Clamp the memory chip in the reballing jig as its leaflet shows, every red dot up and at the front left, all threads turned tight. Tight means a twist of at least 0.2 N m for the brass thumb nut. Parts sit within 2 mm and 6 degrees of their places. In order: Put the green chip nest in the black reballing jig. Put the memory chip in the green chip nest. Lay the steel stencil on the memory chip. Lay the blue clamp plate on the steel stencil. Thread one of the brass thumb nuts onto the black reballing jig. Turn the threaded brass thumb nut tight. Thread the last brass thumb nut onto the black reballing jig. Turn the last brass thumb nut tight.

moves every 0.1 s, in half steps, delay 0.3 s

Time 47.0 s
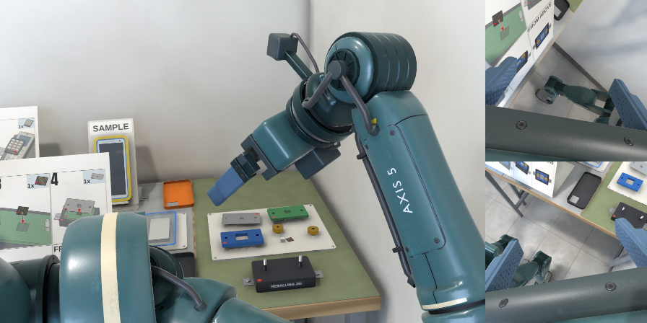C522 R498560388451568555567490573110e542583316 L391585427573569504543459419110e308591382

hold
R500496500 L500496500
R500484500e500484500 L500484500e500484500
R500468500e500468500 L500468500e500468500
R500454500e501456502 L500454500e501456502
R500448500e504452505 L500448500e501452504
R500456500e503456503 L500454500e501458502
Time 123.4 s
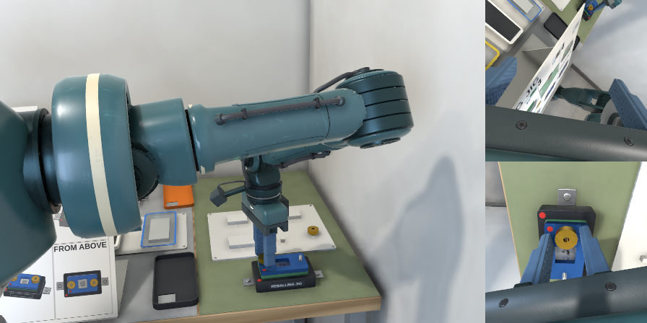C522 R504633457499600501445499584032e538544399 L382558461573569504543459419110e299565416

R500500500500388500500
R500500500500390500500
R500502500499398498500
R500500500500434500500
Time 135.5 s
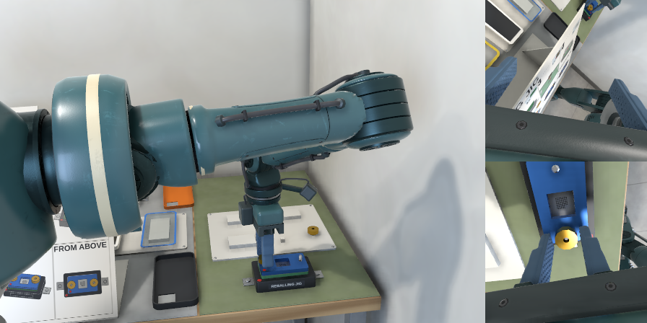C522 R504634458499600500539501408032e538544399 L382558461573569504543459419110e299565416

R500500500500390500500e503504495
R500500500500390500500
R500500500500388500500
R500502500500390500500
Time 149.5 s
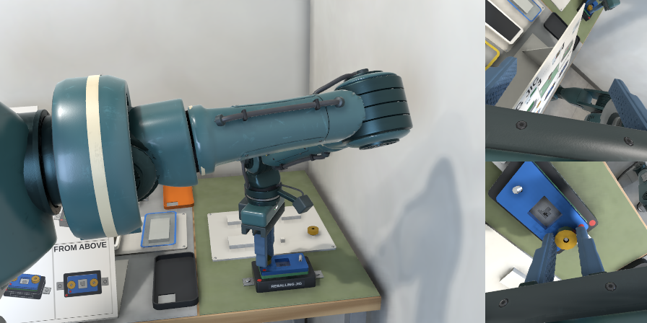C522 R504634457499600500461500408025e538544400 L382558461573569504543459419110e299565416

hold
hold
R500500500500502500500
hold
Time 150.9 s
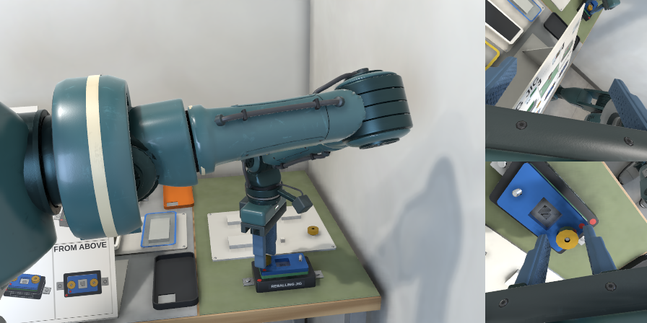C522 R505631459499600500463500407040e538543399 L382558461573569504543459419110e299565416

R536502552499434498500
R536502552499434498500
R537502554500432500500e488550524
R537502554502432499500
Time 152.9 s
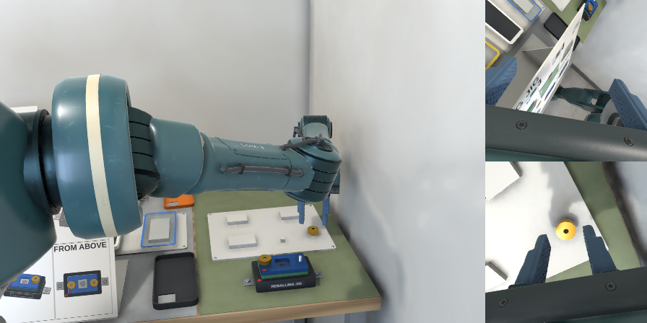C522 R533637500498600501598502481040e521574426 L382558461573569504543459419110e299565416

R500524500
R500514500
hold
R500500500
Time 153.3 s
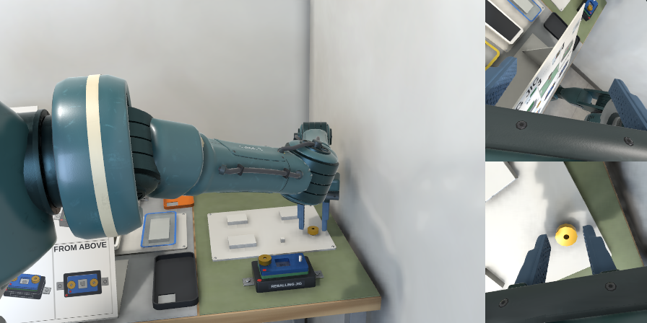C522 R533642500498600501598502480040e520576426 L382558461573569504543459419110e299565416

hold
R500500500500500500460
R500500500
hold
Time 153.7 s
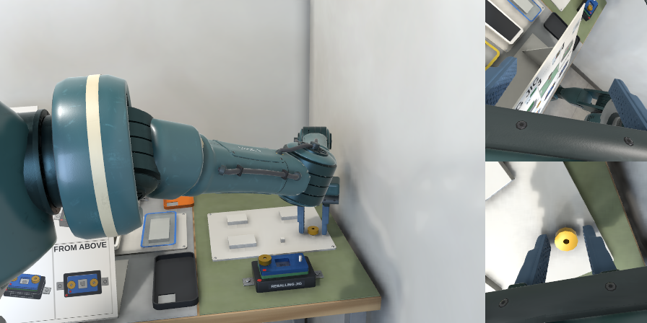C522 R533644500499600501598502480040e520576426 L382558461573569504543459419110e299565416

hold
R500494500
R500470500
R499442496502496499500
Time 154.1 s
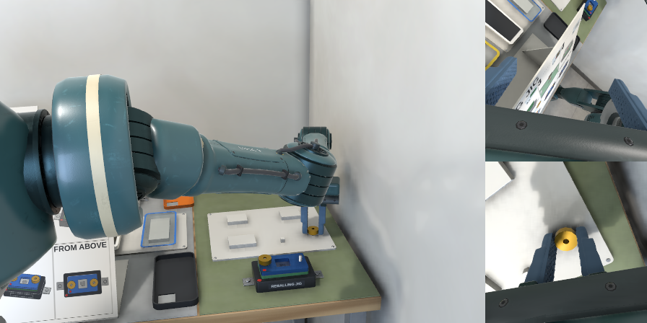C522 R533644500499600501598502480025e520576426 L382558461573569504543459419110e299565416

R494428473500480500500
R483436442500462500500
R476462418500444500500
R471486402498432501500
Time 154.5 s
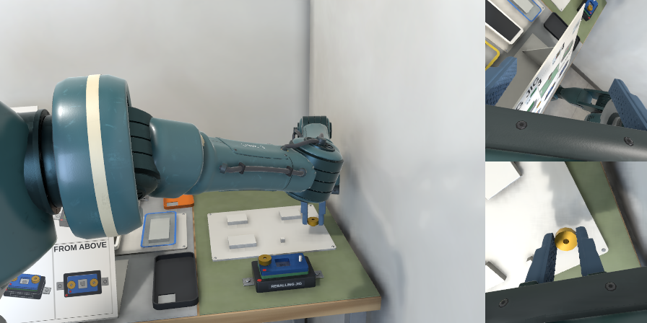C522 R532632496499600501599501490025e524572422 L382559461573569504543459419110e299565416

R469500396498428501500
R468502399499430502500
R470502405499434502500
R475502416499442502500
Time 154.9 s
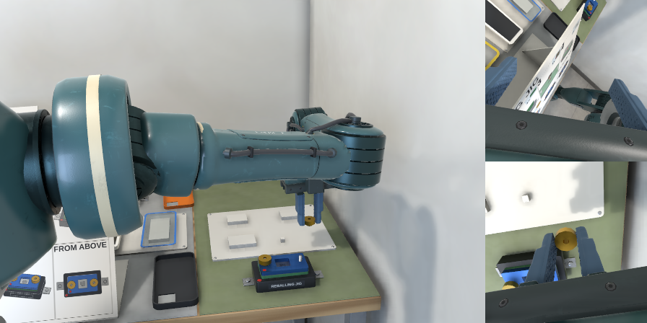C522 R527629479500600501595499531025e536557405 L382558461573569504543459419110e299565416

R482510439499460502500
R490516465498476501500
R496512487
R499504496500496500500
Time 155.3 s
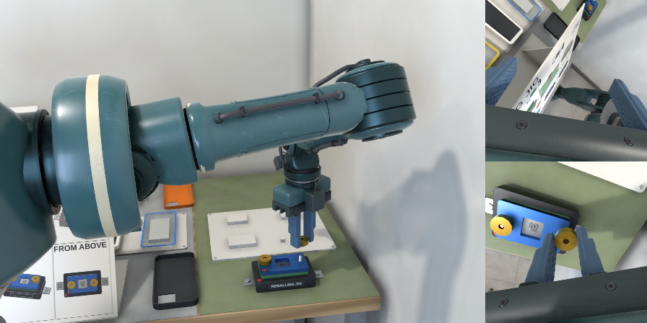C522 R522630461499600501575500566025e538538397 L381558461573569504543459419110e299565416

hold
hold
hold
R502502499
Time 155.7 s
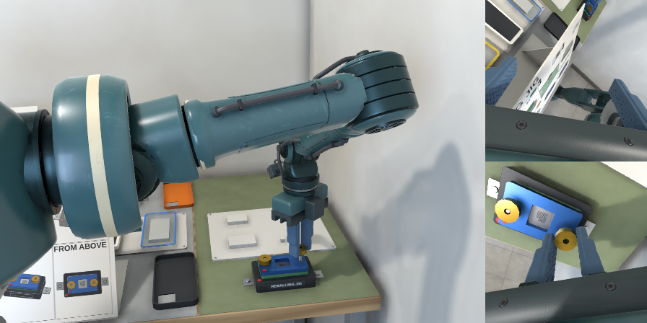C522 R521631460499600501572500570025e538538397 L382558461573569504543459419110e299565416

R502504499
R500506500
R500506500
R500506500
R500508500
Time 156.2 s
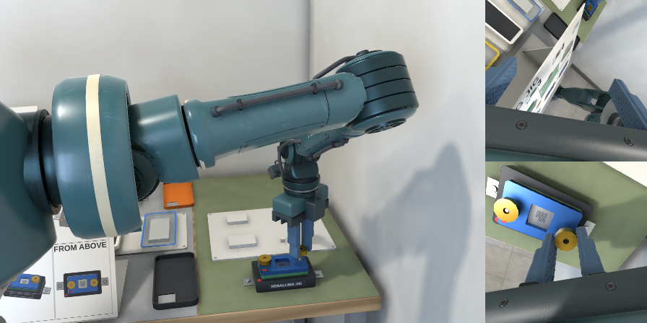C522 R521632460499600501572500570025e538538397 L382558461573569504543459419110e299565416

R500510500
R500508500
R500504500
hold
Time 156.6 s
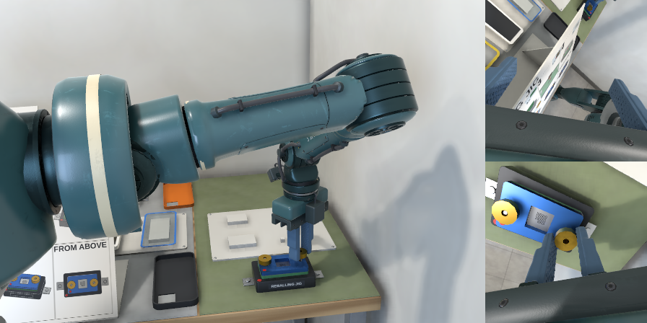C522 R521634460499600501572500569025e538539397 L382558461573569504543459419110e299565416

hold
R500502500500520500500
R500502500500544500500
R500502500500572500500
R500502500500594500500
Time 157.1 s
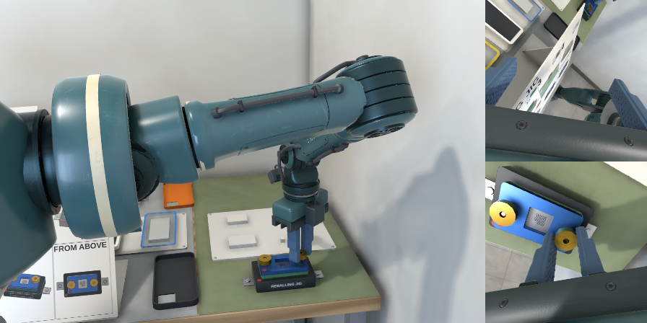C522 R521634460499600501575500566024e538539397 L382558461573569504543459419110e299565416

R500502500500606500500
R500502500500610500500
R500502500500610500500
R500502500500610500500
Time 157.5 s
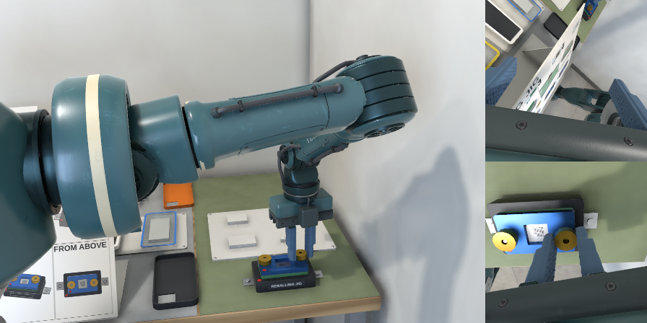C522 R521634460499600501600501509024e538539397 L382558461573569504543459419110e299565416

R500502500500610500500
R502502499500610500500
R502502499500610500500
R502502499500610500500
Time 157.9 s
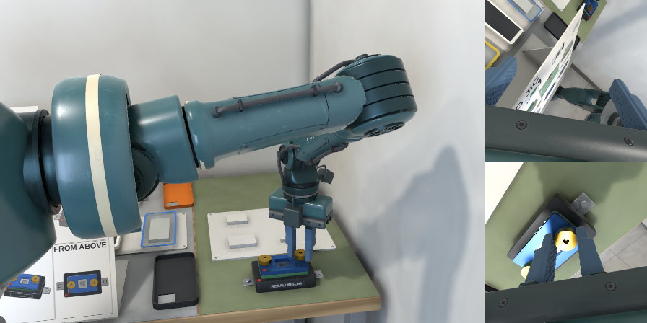C522 R521634460499600501577501436024e538539397 L382558461573569504543459419110e299565416

R502502499500610500500
R502502499498608501500
R502502499498608501500
R502502499499604498500e501508498
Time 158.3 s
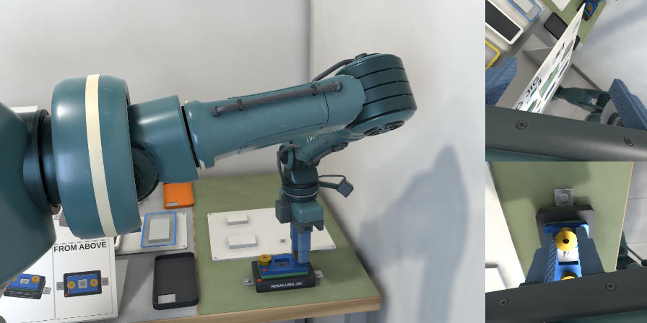C522 R521634460499600501507501400024e538539398 L381558461573569504543459419110e299565416

R502502499499580498500
R501502498500554500500
R501502498500540500500
R501502498498536501500
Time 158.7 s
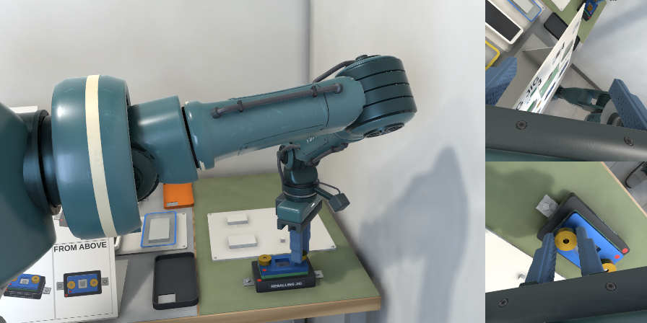C522 R521634460499600501441500419024e538540397 L381559461573569504543459419110e299565416

R501502498498536501500
R501502498500534500500
R501502498500522500500
hold
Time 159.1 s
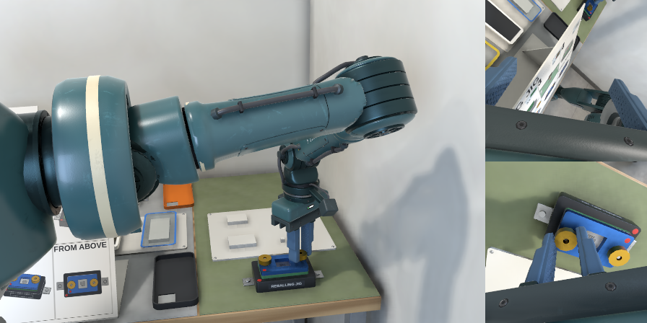C522 R521634460499600501421499439024e538540397 L381558461573569504543459419110e299565416

hold
R501502498498482499510
R501502498498462499508
R500502500500432500500
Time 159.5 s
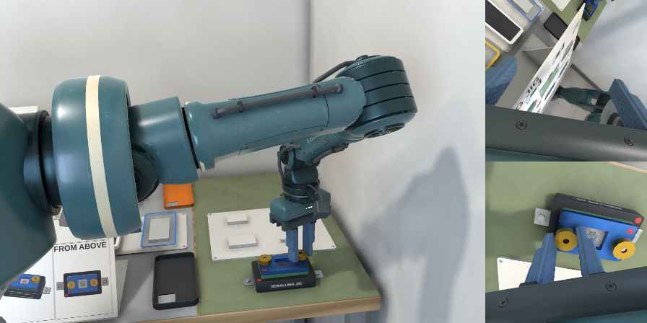C522 R521634460499600501415499447024e538539397 L382558461573569504543459419110e299565416

R499500502501406502500
R500500500500392500500
R500500500500390500500
R500500500500390500500
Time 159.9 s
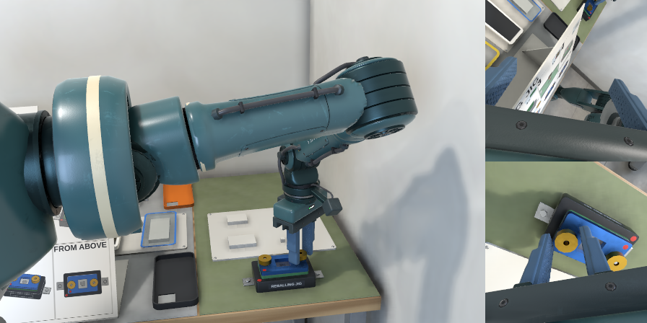C522 R522634460499600500447500415032e538540397 L382558461573569504543459419110e299565416

R500500500500390500500
R500500500500388500500
R500498500500388500500
R500498500500390500500
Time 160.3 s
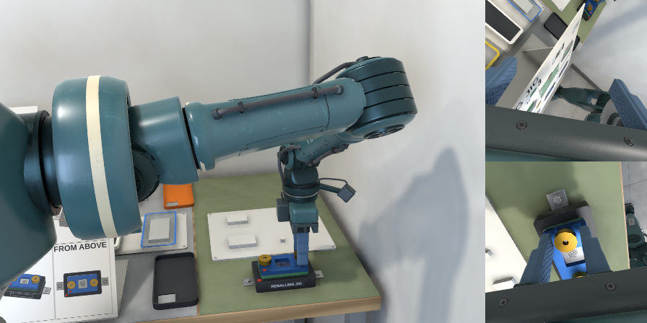C522 R522635459499600500524500403032e538540397 L382558461573569504543459419110e299565416

R500500500500390500500
R500500500500388500500
R500500500500388500500
R500500500501390502500
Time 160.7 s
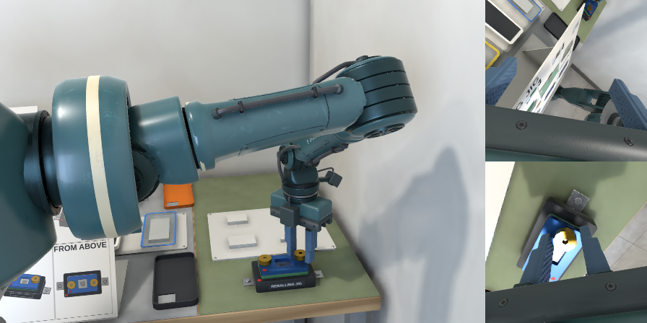C522 R522634459499600500586501450032e538539397 L382558461573569504543459419110e299565416

R500500500501390502500
R500500500500390500500
R500500500500390500500
R500500500500388500500
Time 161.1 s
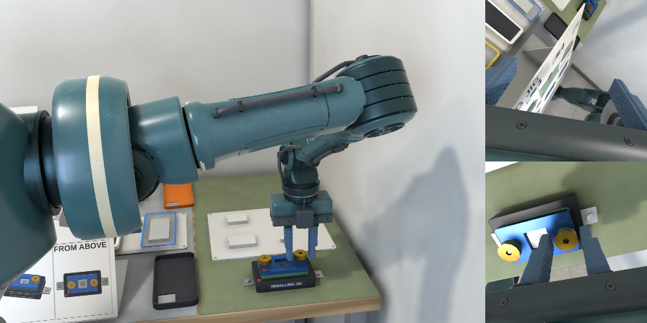C522 R521634459499600501596501527032e538539397 L382558461573569504543459419110e299565416

R500500500500388500500
R500500500500390500500
R500500500500390500500
R500500500500390500500
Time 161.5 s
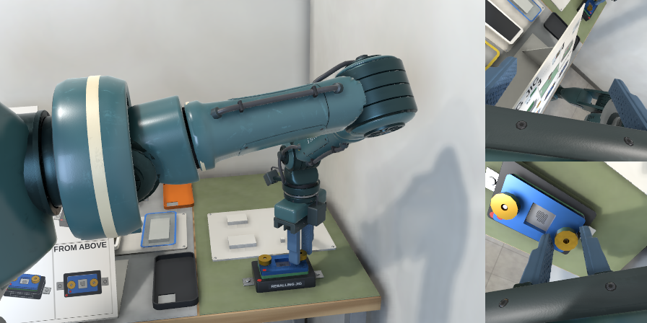C522 R521634459499600501546500589032e538539397 L382558461573569504543459419110e299565416

R500500500500390500500
R500500500500390500500
R500500500500390500500
R500500500500388500500
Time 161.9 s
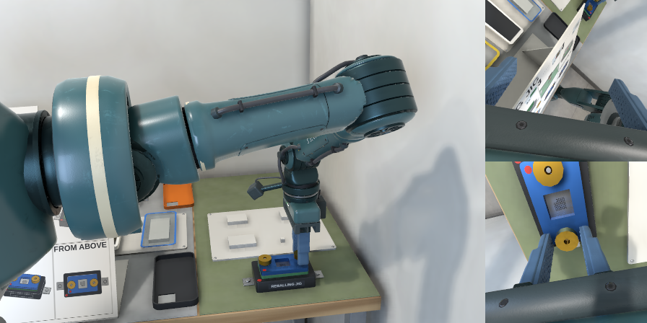C522 R521634459499600501469499595032e538539397 L382558461573569504543459419110e299565416

R500500500500388500500
R500500500500390500500
R500500500500398500500
R500500500500434500500
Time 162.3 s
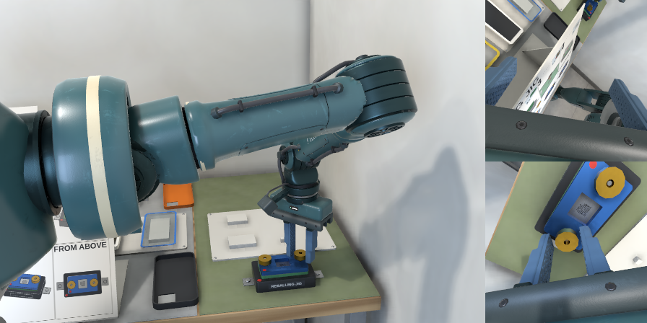C522 R521634459499600501406499535032e538539397 L382558461573569504543459419110e299565416

R500500500500474500500
hold
hold
R500500500500506500468
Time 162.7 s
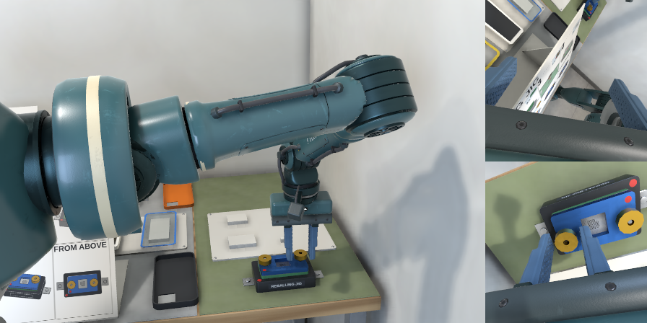C522 R521634459499600501400499496032e538539397 L382558461573569504543459419110e299565416

R500500500500518500500e501508498
R500500500500554500500
R501500502500590500500
R501500502500610500500
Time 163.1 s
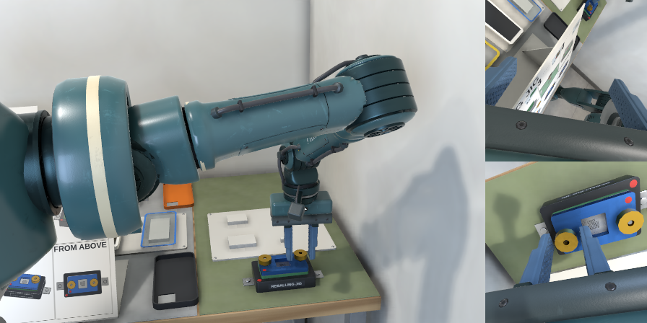C522 R521634459499600501400499501025e538540397 L382558461573569504543459419110e299565416

R501500502500614500500
R502500501500612500500
R502500501500612500500
R502500499500612500500
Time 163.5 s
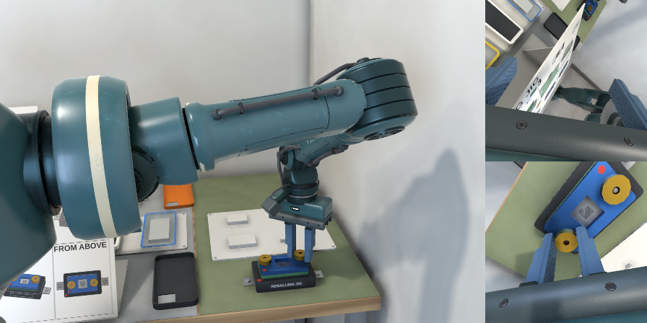C522 R521634459499600500426499567025e538540397 L382558461573569504543459419110e299565416

R502500499500612500500
R502500499500612500500
R502500499499612498500
R502500499499612498500
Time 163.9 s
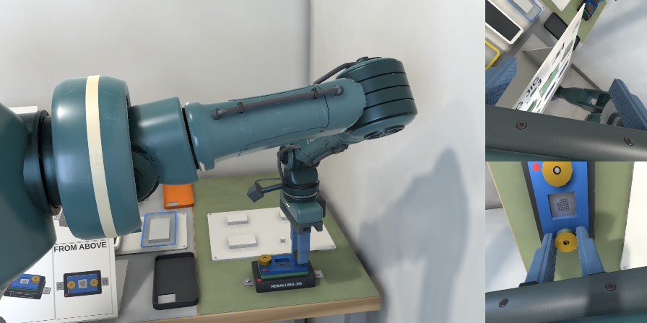C522 R521634460498600501497499600025e538540397 L382558461573569504543459419110e299565416

R502500499500614500500
R501500498500614500500
R501500498500614500500
R501500498498612501500
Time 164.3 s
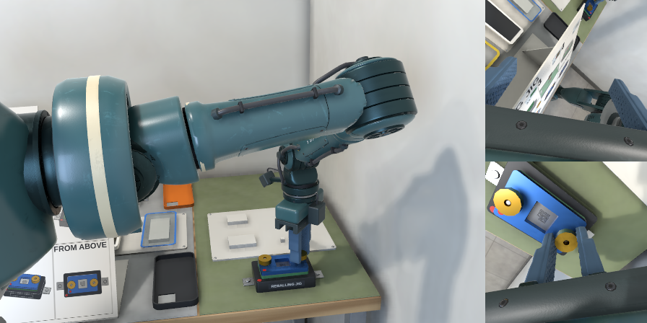C522 R521634460499600501571500571025e538540397 L382558461573569504543459419110e299565416

R501500498498612501500
R501500498500612500500
R501500498500612500500
R501500498498612501500
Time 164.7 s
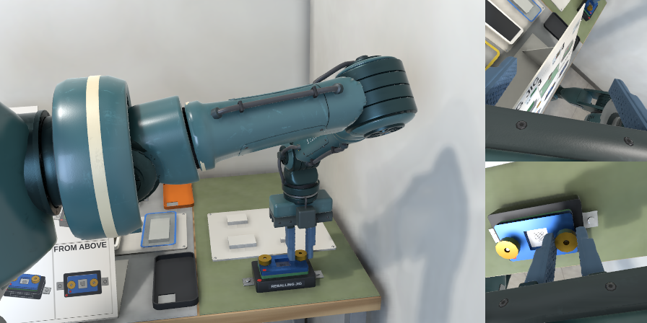C522 R521634460499600501600501496025e538539397 L382558461573569504543459419110e299565416

R499500498498614501500
R499500498500614500500
R499500498500612500500
R499500498498612501500
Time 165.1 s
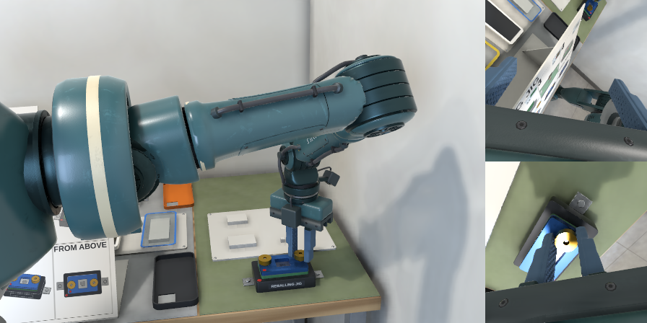C522 R522634460499600501566501425025e538539398 L382558461573569504543459419110e299565416

R499500498498612501500
R499500498500612500500e501506498
R498500499500612500500
R498500501500612500500
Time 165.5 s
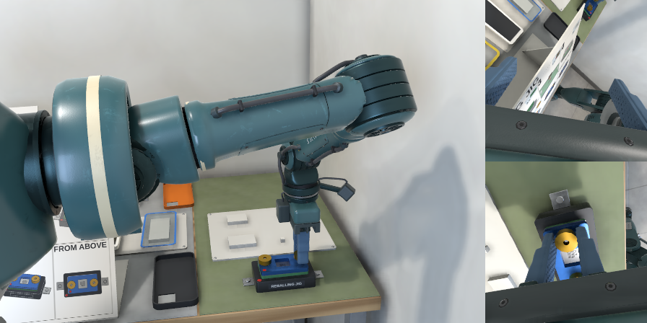C522 R522635460499600501490501401025e538539398 L382558461573569504543459419110e299565416

R498500501500604500500
R500500500500568500500
hold
hold
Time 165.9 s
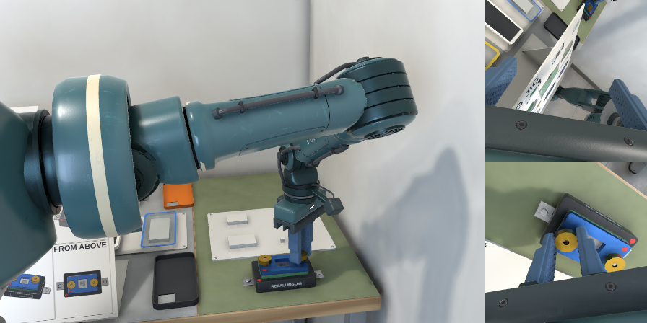C522 R522635459499600500422500437025e538540397 L382558461573569504543459419110e299565416

hold
R500500500500484500510
R500500500500464500507
R500500500500434500500
